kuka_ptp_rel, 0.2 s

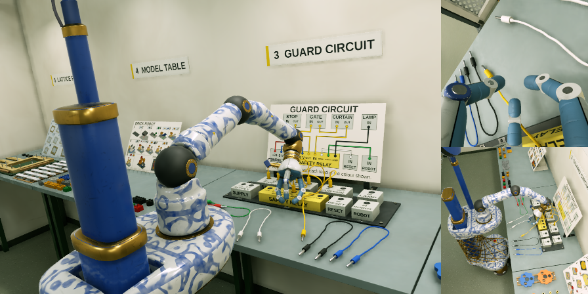R joints -8 68 -18 60 0 96 -24, 496 -67 815, -68 -22 -70, 67 23 -71, 30, tips 0 -23 147, 20 11 147, -20 12 147. Torso joints 500. Base. Camera -553 -697 1322, 73 64 -24, 63 -77 -12

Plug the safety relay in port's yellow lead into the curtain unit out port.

PTP_REL {A1 -0.34, A2 2.46, A3 -0.03, A4 -0.56, A5 -1.43, A6 1.22, A7 -0.78}
GRIP(30.2)
